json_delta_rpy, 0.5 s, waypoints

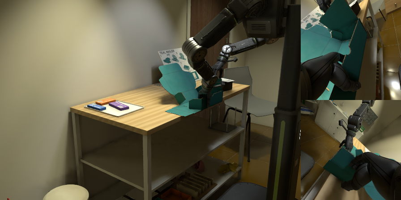R 389 -148 928, 1 9 -100, 9 99 9, 46, tips 13 10 105, 17 70 105, 3 68 106, -10 69 102, -23 69 92. L 344 52 816, -5 5 -100, -71 71 7, 56, tips 13 -9 104, 18 -75 105, 3 -80 104, -10 -68 102, -23 -69 92. Base. Camera -521 1587 1339, 62 -73 -27, -76 -64 -1

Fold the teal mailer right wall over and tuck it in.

{"right": {"position": {"x": 13.3, "y": 45.7, "z": -23.7}, "rotation": {"roll": 8.3, "pitch": -0.6, "yaw": 4.4}, "grip": 0.56, "thumb": {"thumb_x": -0.7, "thumb_y": 0.2, "thumb_z": -0.5}, "index": {"index_x": 0.0, "index_y": -2.8, "index_z": 0.0}, "middle": {"middle_x": 0.2, "middle_y": 2.2, "middle_z": 0.1}, "ring": {"ring_x": 0.0, "ring_y": 0.1, "ring_z": 0.0}}, "left": {"position": {"x": -3.7, "y": 4.6, "z": -10.1}, "rotation": {"roll": 1.4, "pitch": 1.4, "yaw": 0.2}, "grip": 0.50, "thumb": {"thumb_x": -0.2, "thumb_y": -1.2, "thumb_z": 0.0}, "index": {"index_x": -0.2, "index_y": 5.4, "index_z": 0.1}, "middle": {"middle_x": -0.2, "middle_y": 5.1, "middle_z": 1.1}, "ring": {"ring_x": 0.0, "ring_y": 0.2, "ring_z": 0.0}, "little": {"little_x": 0.0, "little_y": -0.1, "little_z": 0.0}}}
